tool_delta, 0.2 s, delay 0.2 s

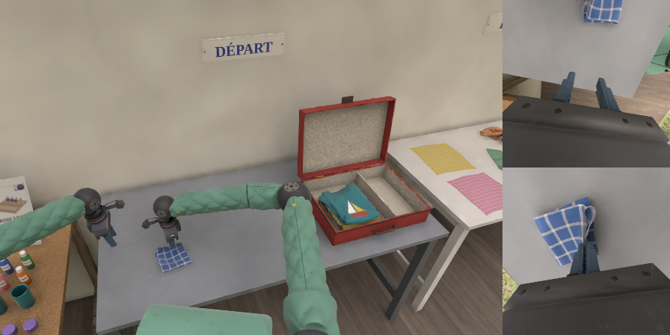R -313 1149 925, 3 100 -8, -41 9 91, 3. L -501 1009 840, 17 98 6, 32 0 -95, 41. Base. Camera 1192, 1 62 78, 100 -1 0

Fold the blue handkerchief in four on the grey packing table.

R503490512519501505498 L500500500500500500500 B500500500
